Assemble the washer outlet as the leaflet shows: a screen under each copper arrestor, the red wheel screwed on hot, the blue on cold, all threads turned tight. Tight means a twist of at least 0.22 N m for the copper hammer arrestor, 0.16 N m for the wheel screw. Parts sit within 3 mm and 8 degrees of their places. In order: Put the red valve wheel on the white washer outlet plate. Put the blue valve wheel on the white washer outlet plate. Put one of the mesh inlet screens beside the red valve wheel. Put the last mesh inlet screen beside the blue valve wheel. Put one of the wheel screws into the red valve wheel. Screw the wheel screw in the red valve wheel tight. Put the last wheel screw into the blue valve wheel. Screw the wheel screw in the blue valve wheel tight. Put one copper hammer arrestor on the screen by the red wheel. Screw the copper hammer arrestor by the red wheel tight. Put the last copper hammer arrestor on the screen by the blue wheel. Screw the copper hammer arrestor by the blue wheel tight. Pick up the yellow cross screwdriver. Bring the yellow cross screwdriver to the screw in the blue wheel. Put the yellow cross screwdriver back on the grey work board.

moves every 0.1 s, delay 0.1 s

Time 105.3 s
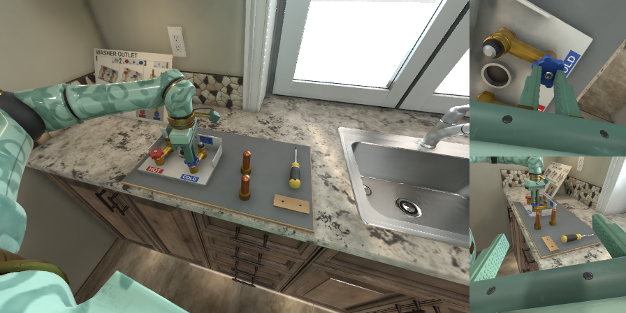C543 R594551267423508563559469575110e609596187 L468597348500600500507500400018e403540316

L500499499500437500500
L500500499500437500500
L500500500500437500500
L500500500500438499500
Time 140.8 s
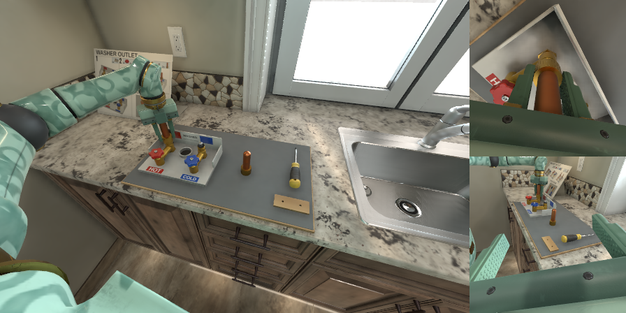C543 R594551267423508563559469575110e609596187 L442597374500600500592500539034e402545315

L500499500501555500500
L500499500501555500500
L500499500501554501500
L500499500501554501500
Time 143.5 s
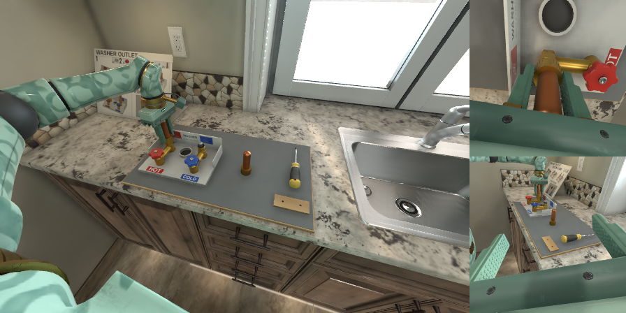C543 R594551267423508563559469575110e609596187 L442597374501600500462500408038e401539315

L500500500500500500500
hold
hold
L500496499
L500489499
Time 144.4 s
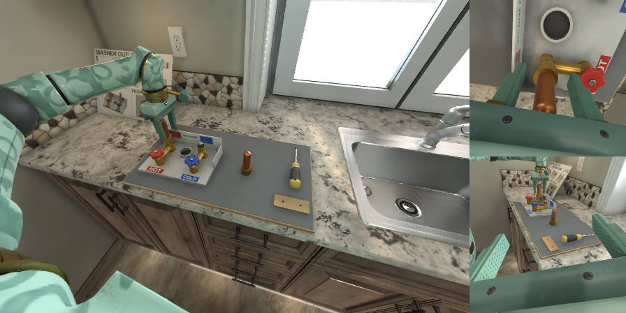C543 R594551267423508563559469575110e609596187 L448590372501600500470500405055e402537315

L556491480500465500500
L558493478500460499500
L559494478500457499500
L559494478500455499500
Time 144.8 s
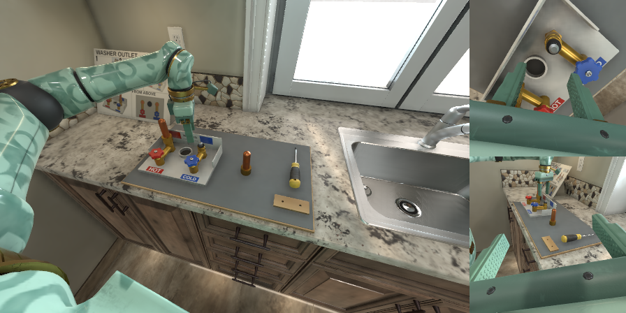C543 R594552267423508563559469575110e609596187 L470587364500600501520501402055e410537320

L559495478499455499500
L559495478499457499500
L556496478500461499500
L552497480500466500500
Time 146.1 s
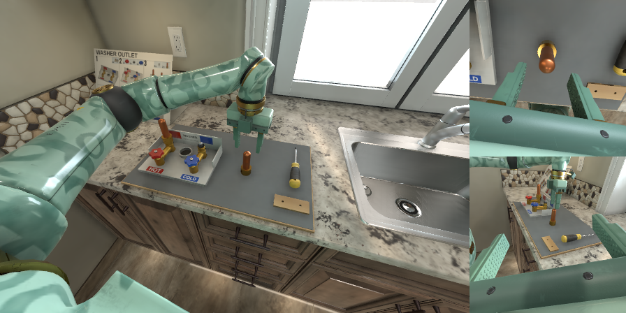C543 R594552267423508563559469575110e609596187 L512587348500600500593500463055e443543329

L499532501e499523498
L499536500
L499536500
L499531500500500500500
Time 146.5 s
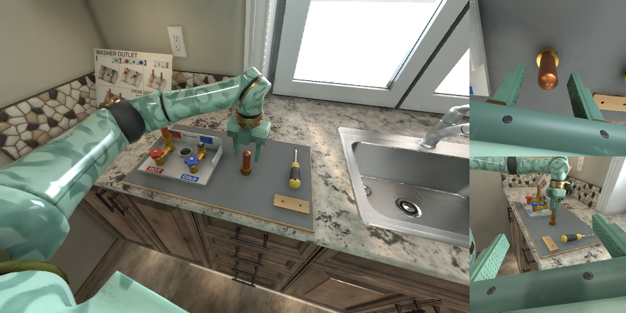C543 R594551266423508563559470575110e609596187 L512598348500600500593500462055e443551328

L499526500
L500519500
L500510499
L500503499
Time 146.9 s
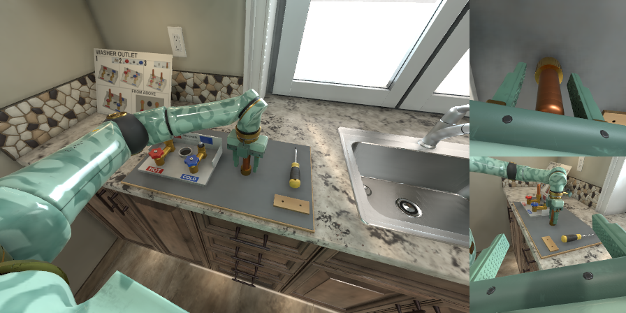C543 R594551266423508563559469575110e609596187 L512609349500600500593500463055e443557327

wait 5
L500499500
hold
hold
L500499499
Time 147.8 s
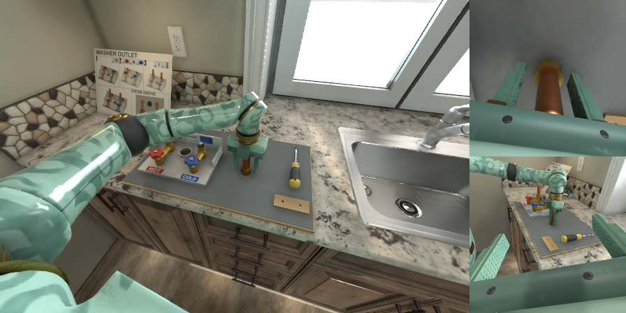C543 R594551267423508563559469575110e609596187 L512610349500600500593500462055e443558327

L500499499500500500460
L500499500500500500460
L500500500500500500460
L500500500500500500490
L500500499500500500490
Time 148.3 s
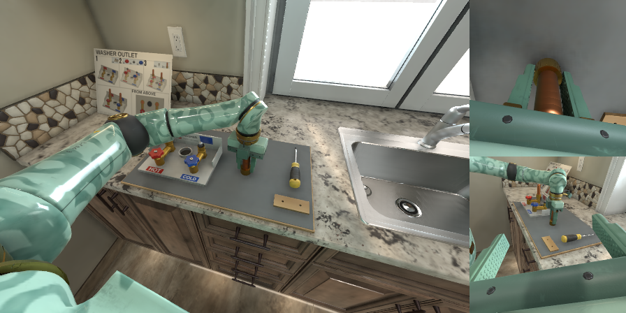C543 R594551267423508563559469575110e609596187 L512610349500600500593500462034e443557327

L500500499500500500490
L500499500
L500493500
L498486500500498500500
L490479503500485500500
L481477507500470500500
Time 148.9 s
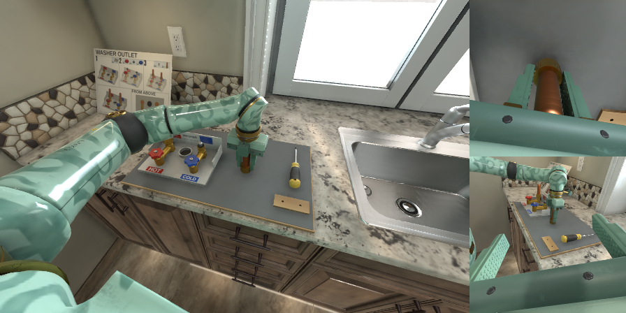C543 R594551266423508563559469575110e609596187 L512606349500600500594500465034e443556327

L476478510500459500500
L475483510499455500500
L476486510499455500500
L477488510500454500500e483493498
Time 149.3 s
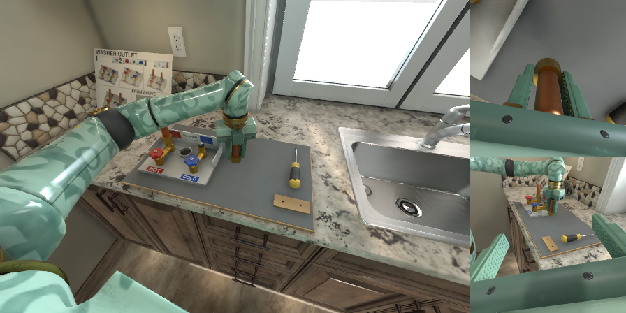C543 R594551266423508563559469575110e609596187 L502598353500600500597500523034e436554327

L478489509500454501500e484491498
L478489508500454500500e485493498
L478490508500454500500e485494498
L478490509500454500500
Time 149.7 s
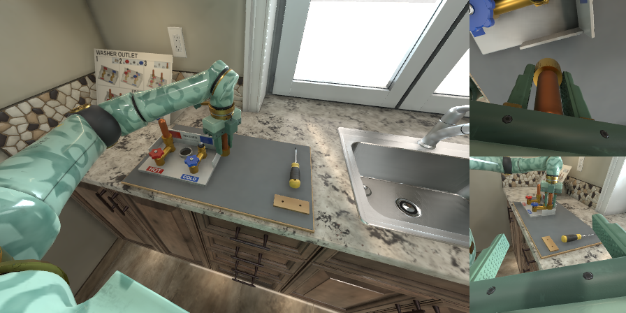C543 R594552267423508563559469575110e609596187 L493594357500600500563500578034e429552326

L478490509499454500500e486494497
L477489509499454500500e487494497
L475489510500454501500e485493496
L474491510500454501500e485493496
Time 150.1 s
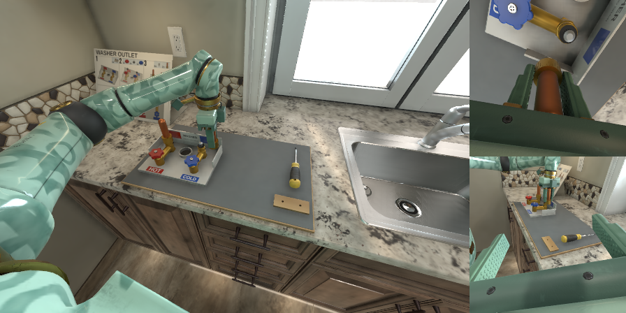C543 R594551267423508563559469575110e609596187 L484590361500600500501500600034e423549325

L474495510500459500500
L476499509500467500500
L485501506500481500500
L494500502
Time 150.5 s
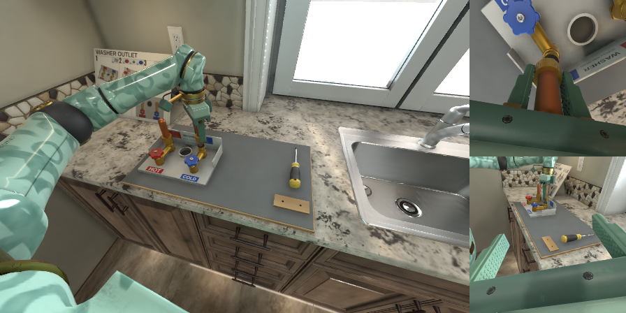C543 R594551266423508563559469575110e609596187 L474589365500600499450500587034e417548323

hold
hold
L500500500
L500502500
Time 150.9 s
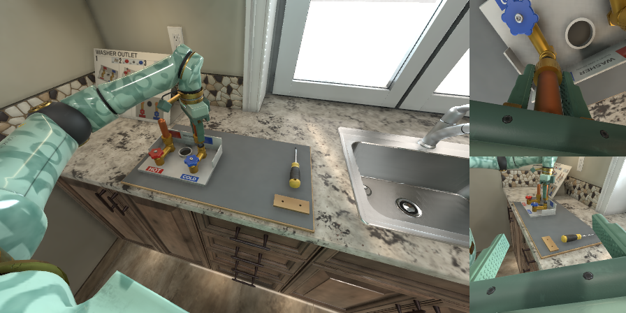C543 R594551266423508563559469575110e609596187 L473589365500600500448500585034e417548323

L501503500501500501500
L501504499
L501504499
L500504499
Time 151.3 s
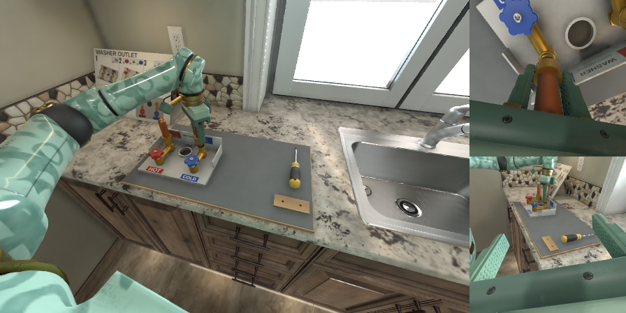C543 R594551266423508563559469575110e609596187 L473590365499600501448499585034e417549323

L500505500
L500505500
L500505499
L500504499
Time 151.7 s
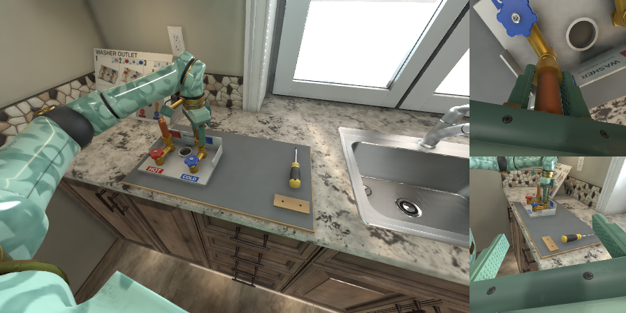C543 R594551266423508563559469575110e609596187 L473593365499600500448499585034e417550322

L499504500
L500505500
L500505499
hold
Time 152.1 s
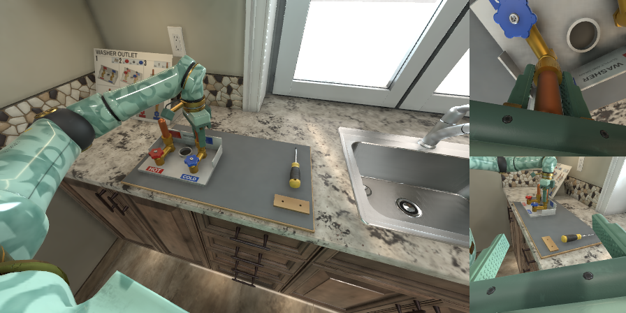C543 R594551266423508563559469575110e609596187 L473595365499600500448499585034e417551322

L500499500
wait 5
L500499499500523500500
L500499500500546500500
L500499500500558501500
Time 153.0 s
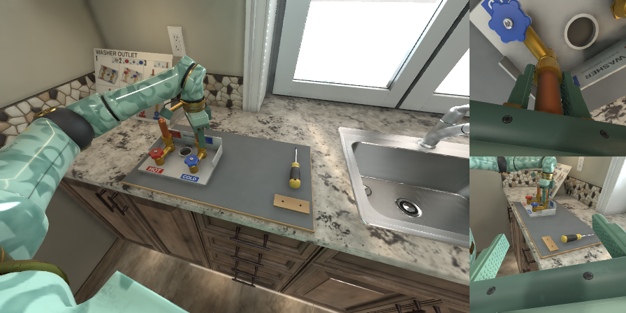C543 R594551266423508563559469575110e609596187 L473595365499600500467499594034e417551322

L500499500500558501500
L500499500500558501500
L500499500500558501500
L501499500499559501500
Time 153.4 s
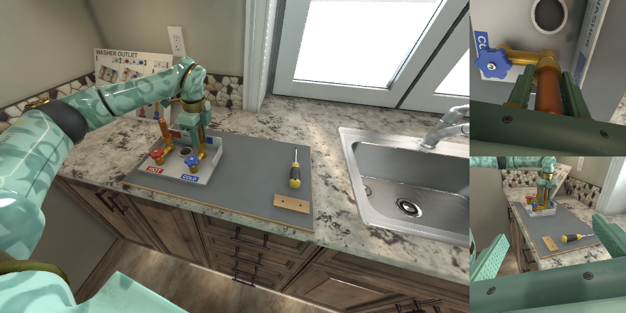C543 R594551266423508563559469575110e609596187 L473595365499600501547500588034e416547322

L501499500499559501500
L501499500500558501500
L501499500500558501500
L501499500500558501500
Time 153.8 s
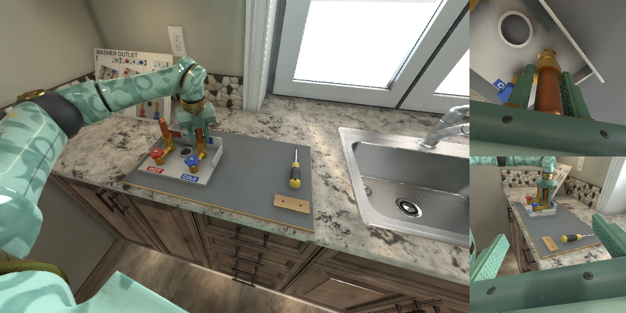C543 R594551266423508563559469575110e609596187 L474595365500600501597500524034e415543323

L501499500500558501500
L501499500500558501500
L501499500500559501500
L501499500500559501500
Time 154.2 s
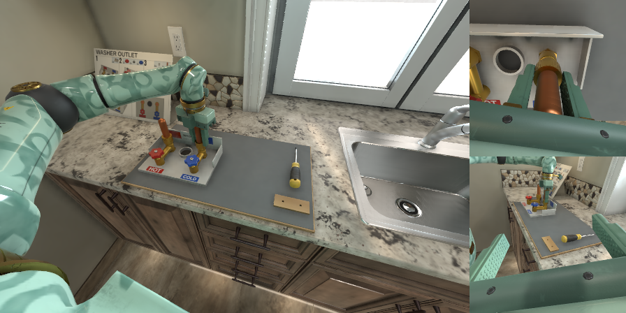C543 R594551266423508563559469575110e609596187 L474595365500600500583500444034e415540323

L501499500500559501500
L501498500500559501500
L501498500500558501500
L501498500500558501500
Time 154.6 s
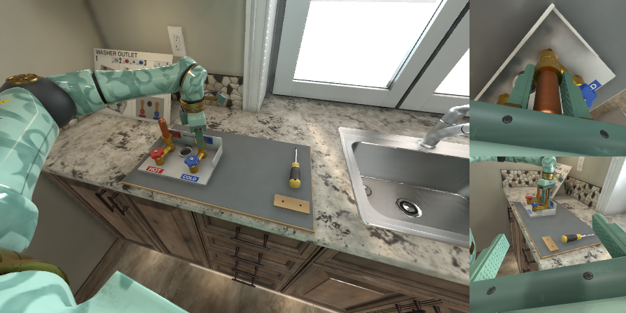C543 R594551266423508563559469575110e609596187 L473595365499600500513500401034e416536323

L501498500500558500500
L501498500500559500500
L501498500500559501500
L501498500500559501500
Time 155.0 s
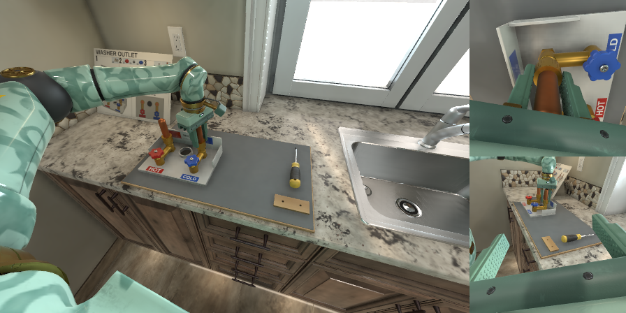C543 R594551266423508563559469575110e609596187 L473595365499600500436500423034e416534322

L501498500500555501500
L501498500500535501500
L501498500500514501500
hold
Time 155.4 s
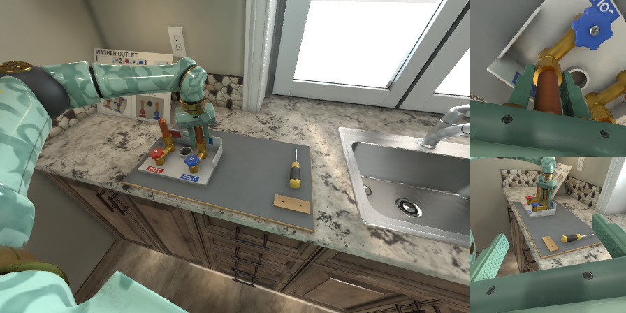C543 R594551266423508563559469575110e609596187 L473595365499600501403500475034e416531322

hold
L500499500500500500500
hold
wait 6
L500499500500496500510
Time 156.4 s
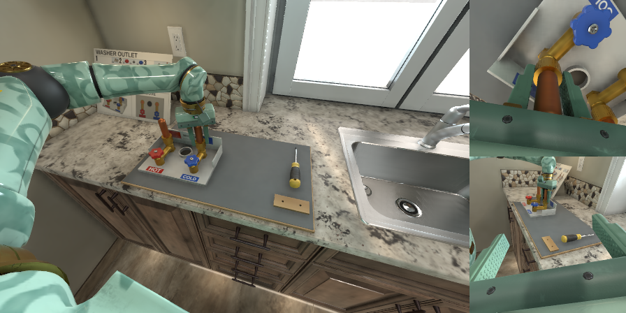C543 R594551266423508563559469575110e609596187 L473595365499600501403500477034e416531322

L500499500500474500500
L501499500500451500500
L501500499500440499500
L500499500501438499500
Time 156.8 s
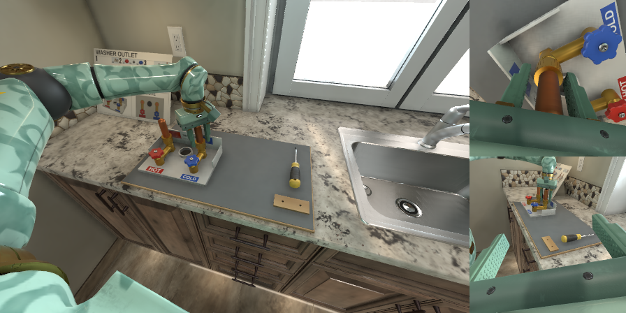C543 R594551266423508563559469575110e609596187 L474595365499600500423499436044e416532323

L499500499500437499500
L499500500500437499500
L499500499500438499500
L500499500501437499500
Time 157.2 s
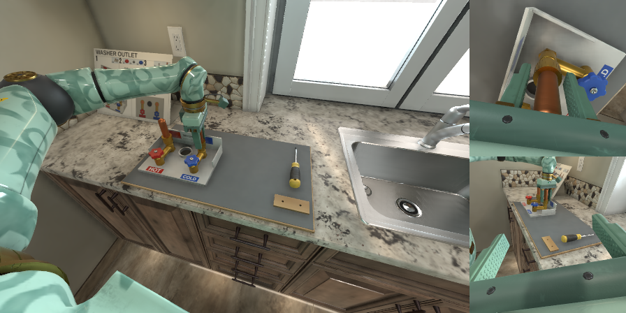C543 R594551266423508563559469575110e609596187 L473595365499600500502500400044e415535323

L500500499500437500500
L500500500500438500500
L500500499500437499500
L500499500501437499500
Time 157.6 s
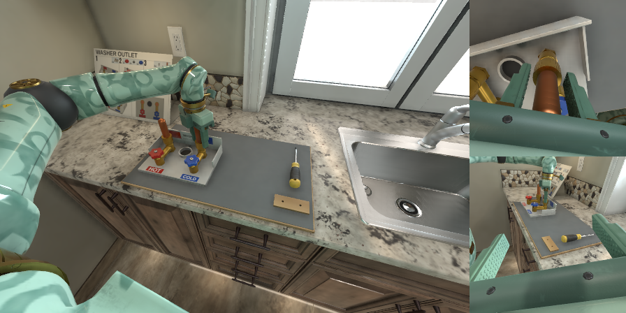C543 R594551266423508563559469575110e609596187 L474595365499600500579501439044e415538323

L499500500500438499500
L500500499500438499500
L500500499500437500500
L500500499500437500500
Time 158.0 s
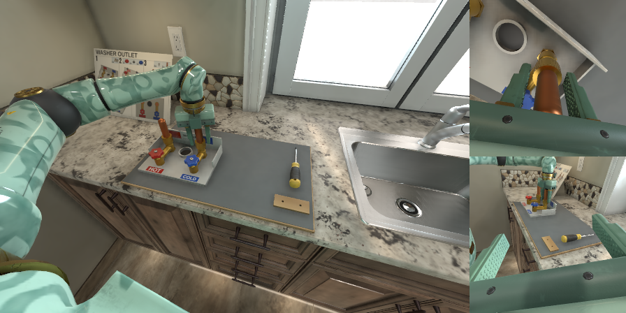C543 R594551266423508563559469575110e609596187 L474595365500600500597500524044e415542322

L500500500500438499500
L500499500500438499500
L500500500500438500500
L500500499499437500500
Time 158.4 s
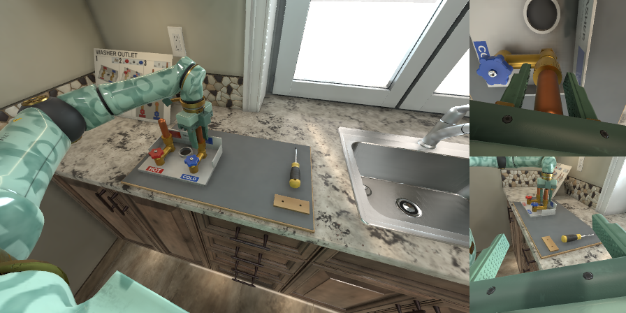C543 R594551266423508563559469575110e609596187 L474595365500600501542499591044e415546322

L500500499500437499500
L499500499500442499500
L499500500500462500500
hold
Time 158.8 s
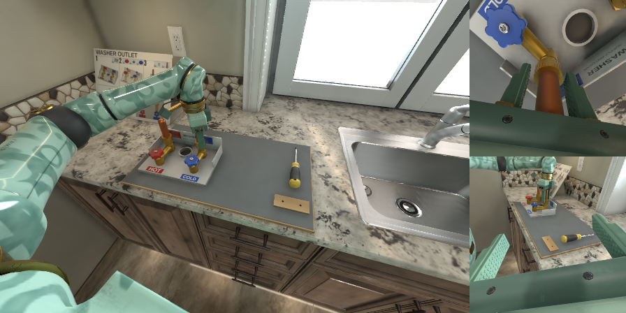C543 R594551266423508563559469575110e609596187 L474595365500600501460500592044e416550322

hold
L500499499500500500500
hold
hold
L500500500500525500460
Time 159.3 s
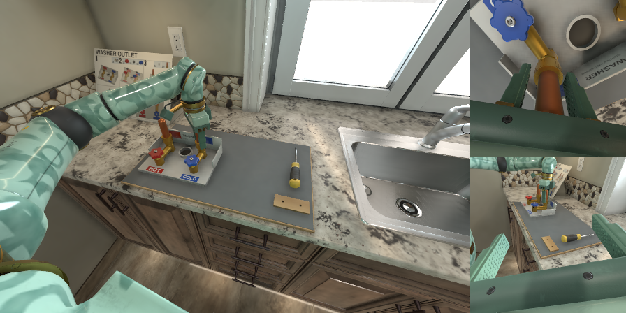C543 R594551266423508563559469575110e609596187 L474595365500600500454500589044e416550322

L500500500500550500460
L499499500500562500460
L500499500500563501500
L500499500501563501500
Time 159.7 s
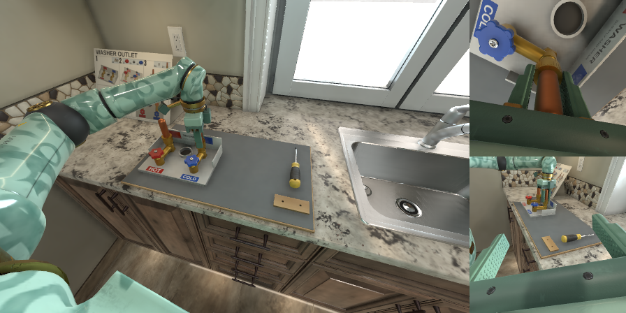C543 R594551266423508563559469575110e609596187 L474595365500600500508500600033e416548322

L500499500501563500500
L500499500500563500500
L500499500500560501500
L500499501501546500500
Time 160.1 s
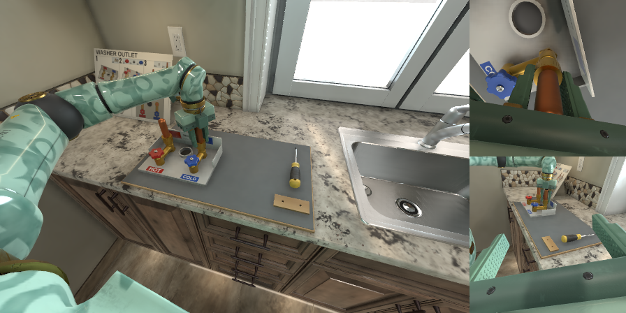C543 R594551266423508563559469575110e609596187 L474595365500600500584500555033e415543322

L500499501501531500500
L500499501501523500500
L500499501501521500500
L500499501501521500500
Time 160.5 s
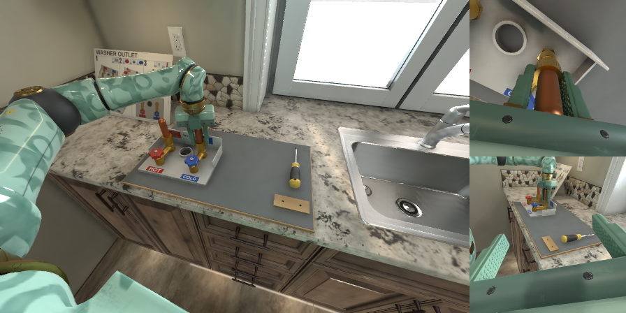C543 R594551266423508563559469575110e609596187 L473596365500600500600500505033e415541323

L500499501501523500500
L500499501501537500500
L501499501501552501500
L501499501501560501500
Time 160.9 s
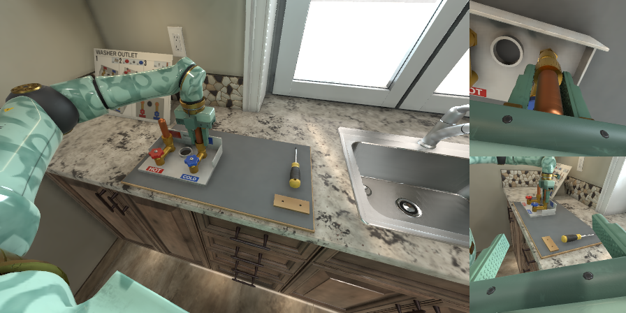C543 R594551266423508563559469575110e609596187 L473596365500600500594500467033e415540322

L501499501501562500500
L501499501501563500500
L501499501501563501500
L501499501501563500500
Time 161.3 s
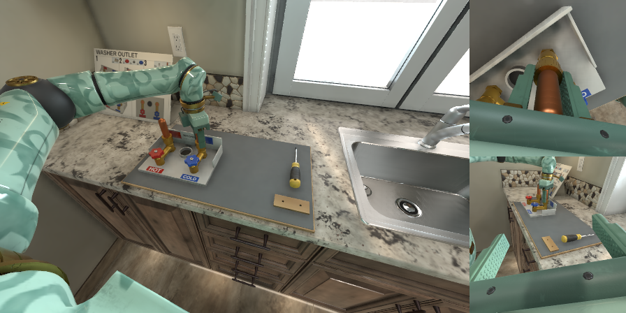C543 R594551266423508563559469575110e609596187 L473596365500600499535499406033e415537323

L501499501501563500500
L501499501501563500500
L501499501501563500500
L501499500501562500500
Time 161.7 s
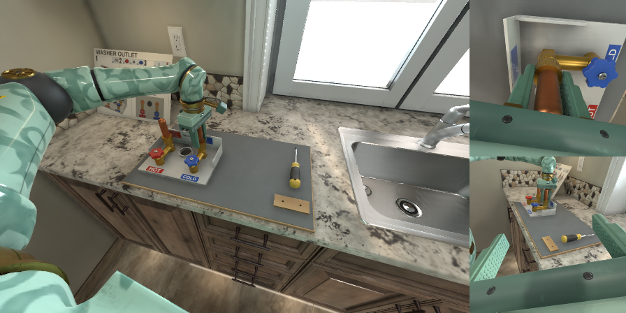C543 R594551266423508563559469575110e609596187 L473596365500600499448499415033e416534323

L501499500501559500500
L501498500501538500500
L501498500501515500500
hold
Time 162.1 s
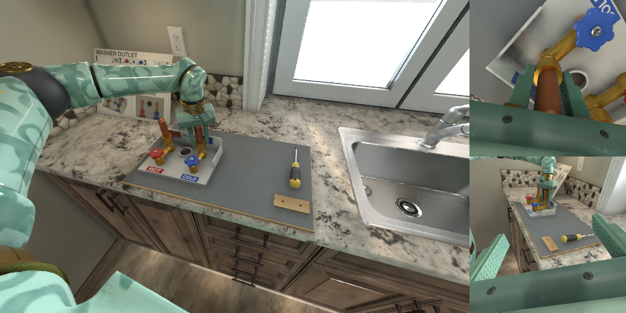C543 R594551266423508563559469575110e609596187 L473596365500600500404500474033e416532322

hold
L501498500500475500511
L500498500500450499500
L500499500500437499500
